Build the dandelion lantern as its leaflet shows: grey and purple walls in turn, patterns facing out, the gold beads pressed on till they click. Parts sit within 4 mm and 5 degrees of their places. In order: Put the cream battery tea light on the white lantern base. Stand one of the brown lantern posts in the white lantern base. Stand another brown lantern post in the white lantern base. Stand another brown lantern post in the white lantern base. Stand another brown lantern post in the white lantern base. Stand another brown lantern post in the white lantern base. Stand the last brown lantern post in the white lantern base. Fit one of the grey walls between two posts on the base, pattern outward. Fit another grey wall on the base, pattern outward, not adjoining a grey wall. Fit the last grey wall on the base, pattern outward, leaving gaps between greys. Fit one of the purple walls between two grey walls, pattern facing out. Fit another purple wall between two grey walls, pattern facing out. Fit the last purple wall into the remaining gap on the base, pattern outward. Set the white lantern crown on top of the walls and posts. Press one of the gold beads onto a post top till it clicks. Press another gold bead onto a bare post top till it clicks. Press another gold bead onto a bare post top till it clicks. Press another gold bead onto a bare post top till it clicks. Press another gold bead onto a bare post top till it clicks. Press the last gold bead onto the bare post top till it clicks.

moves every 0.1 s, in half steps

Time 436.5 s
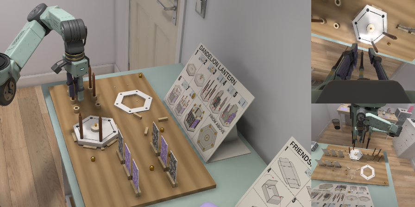C536 R440715557500600499562499422030e393680633

R469496599e374498522
R471498599e374494510
R472502597e383500503
R471506599e388500494
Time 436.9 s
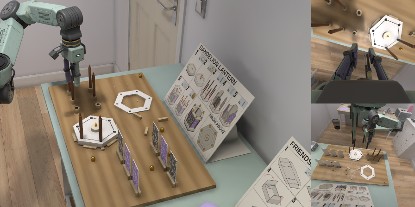C536 R433715581500600499562499422030e366680637

R472510597e395494485
R472514595e404494480
R475520584e420492478
R482526560e446496483
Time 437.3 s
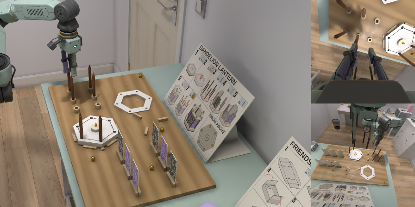C536 R427718602500600499562499422030e345680633

R492520531e475504493
R497510512e492506499
Re498500500
R500500500
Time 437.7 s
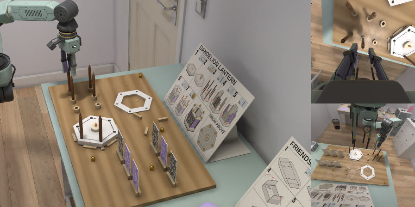C536 R425720606500600500562500422030e341680632

hold
R502512500500500500492
R502532500
R500548500
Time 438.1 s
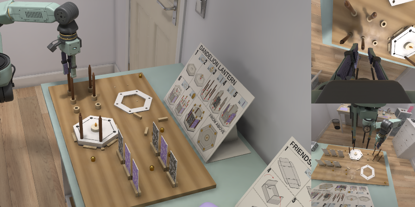C536 R426722606500600500562500422027e341682633

R500550500
R500540500
R500524500
R500514500
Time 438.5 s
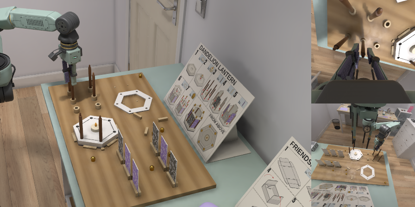C536 R426732606500600500562500422022e341686634

hold
hold
hold
R500500500500500500485
hold
